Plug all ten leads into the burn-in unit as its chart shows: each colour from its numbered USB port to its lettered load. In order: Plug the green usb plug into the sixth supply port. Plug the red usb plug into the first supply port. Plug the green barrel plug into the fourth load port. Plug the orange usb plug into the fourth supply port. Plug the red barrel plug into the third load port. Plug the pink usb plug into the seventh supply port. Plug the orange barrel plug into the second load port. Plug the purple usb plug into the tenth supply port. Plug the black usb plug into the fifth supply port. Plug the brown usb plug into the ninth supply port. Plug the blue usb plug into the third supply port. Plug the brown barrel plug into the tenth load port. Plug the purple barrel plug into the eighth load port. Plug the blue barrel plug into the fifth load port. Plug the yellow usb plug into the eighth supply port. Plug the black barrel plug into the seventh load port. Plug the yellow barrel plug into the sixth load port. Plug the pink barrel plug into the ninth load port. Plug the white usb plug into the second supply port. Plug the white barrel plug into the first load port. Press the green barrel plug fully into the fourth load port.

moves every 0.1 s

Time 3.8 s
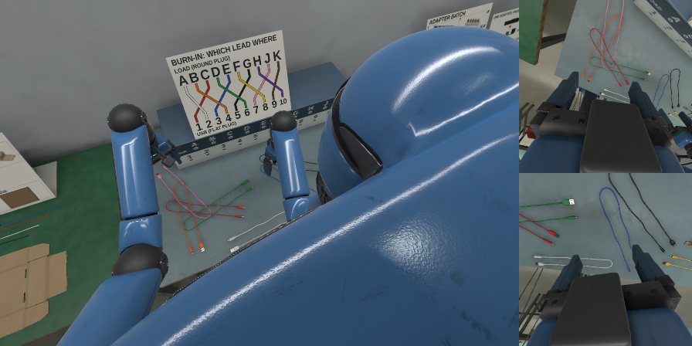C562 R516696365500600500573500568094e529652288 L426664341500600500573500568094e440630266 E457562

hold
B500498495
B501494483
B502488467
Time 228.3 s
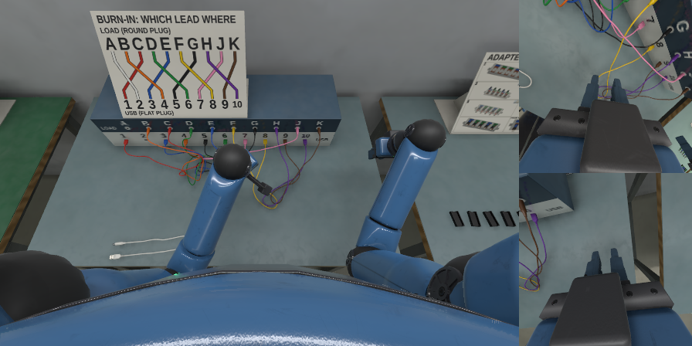C562 R591663355500593537600500500020e563649269 L483661336500592539573473563026e452651258 E500562

L454504472501480497500
L454505473501480499500
L454506473500480500500
L453507474500480500500
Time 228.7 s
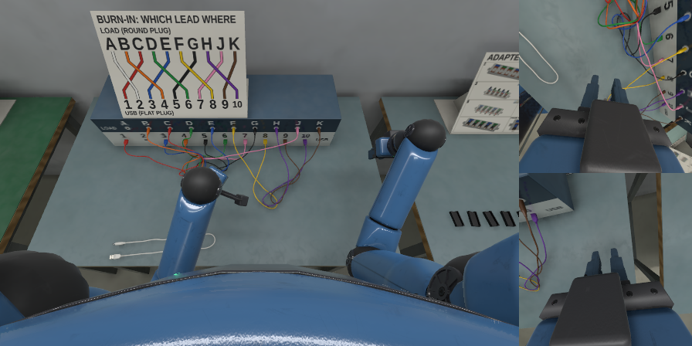C562 R591663355500593537600500500020e563649270 L466663325492592539553471580026e443651241 E500562

L453508475500480501500
L453509475499480502500
L453510476498479503500
L452511477498479504500
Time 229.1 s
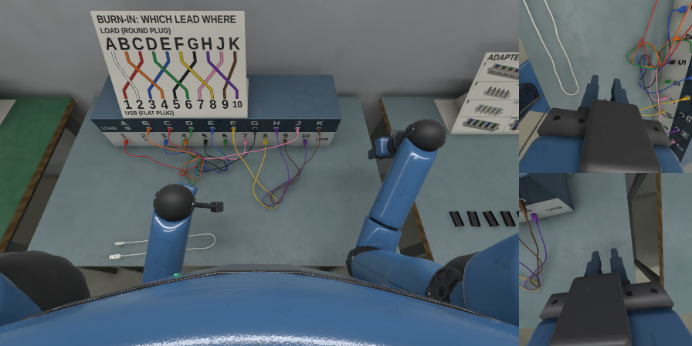C562 R591663355500593538600500500020e563649270 L445667314480592533527473592026e440649226 E500562

L452512478497479505500
L454514480495480505500
L456515482493482505500
L460516486491486505500
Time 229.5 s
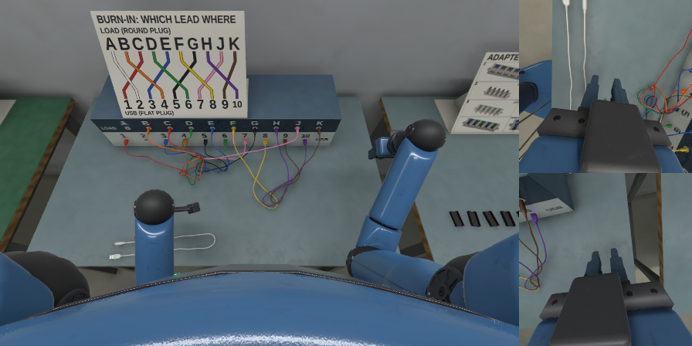C562 R591663355500593538600500500020e563649270 L425673305466592519500480598026e446647220 E500562

L466516491491490504500
L475516496490494501500
L483516502488496500500
L491511503490498500500
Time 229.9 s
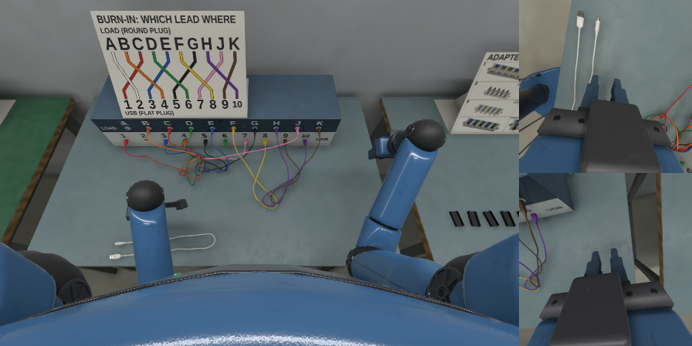C562 R591663355500593538600499500020e563649270 L413680304462593499490497599026e449650228 E500562

L497504502
L499501500499500500500
L500500500
hold
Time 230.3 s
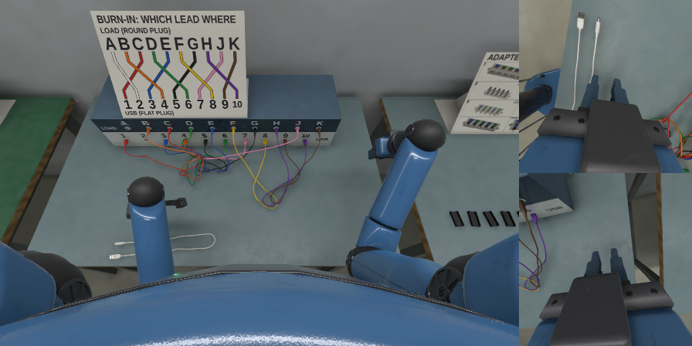C562 R591663355500593538600499500020e563649270 L413681304463593496490500599026e449650231 E500562

B498503500
B492509500
B484518500
B477526500
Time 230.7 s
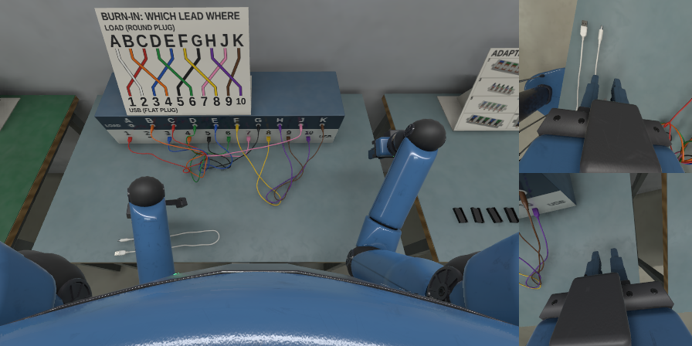C562 R590664354500593537600500500020e563649269 L412681303462592496490500599026e449650230 E500562

B473531500
B471533500
B472532501
B476528501
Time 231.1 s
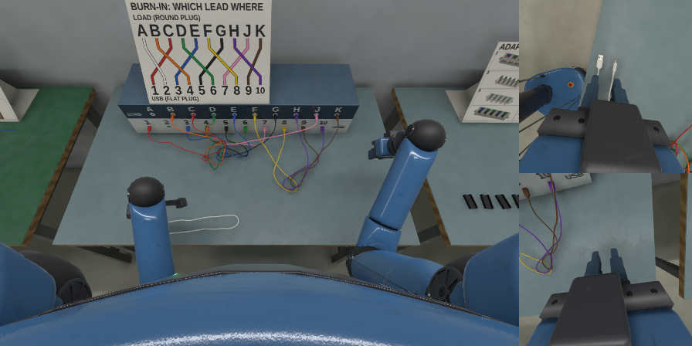C562 R591663355501593538600499500020e566649272 L414681304463593497490499599026e451650233 E500562

B483520500
B490512500
R503502502500500501500
hold
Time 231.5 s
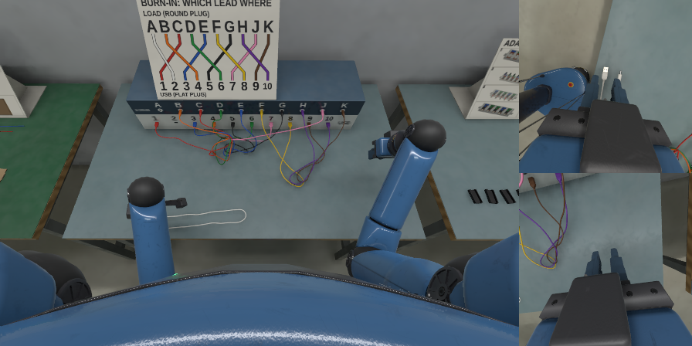C562 R591663355500593538600500500020e564649270 L413681304463593497490499599026e450650231 E500562

hold
hold
hold
hold
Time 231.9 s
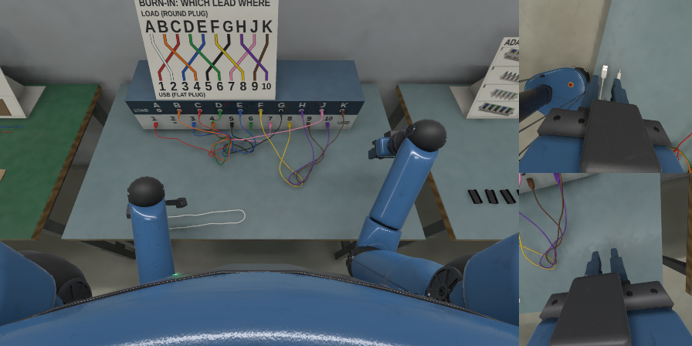C562 R591663355500593538600500500020e563649269 L413681304463593496490500599026e449650231 E500562

hold
hold
hold
L500510500
